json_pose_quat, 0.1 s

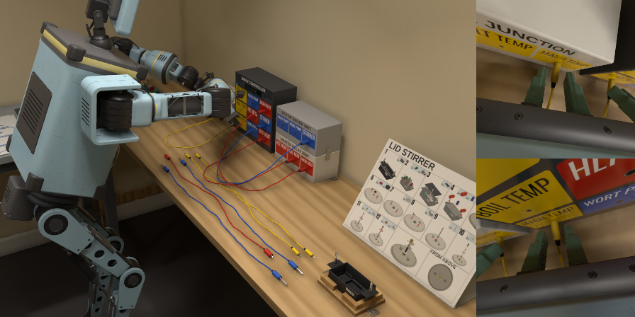R 650 73 60, 60 22 -77, 0 -96 -27, 25. L 651 200 60, 60 -22 -77, 0 -96 27, 25. Base. Camera -405 -1685 970, 46 76 -47, 86 -52 0
{"right": {"position": [0.650, 0.073, 0.060], "rotation": [0.132, -0.940, 0.043, -0.313], "gripper": 0.025}, "left": {"position": [0.651, 0.200, 0.060], "rotation": [0.130, 0.940, 0.042, 0.314], "gripper": 0.025}, "base": [0.000, 0.000, 0.000]}

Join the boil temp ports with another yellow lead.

{"right": {"position": [0.627, 0.063, 0.088], "rotation": [0.132, -0.939, 0.043, -0.313]}, "left": {"position": [0.638, 0.204, 0.075], "rotation": [0.128, 0.940, 0.046, 0.314]}}
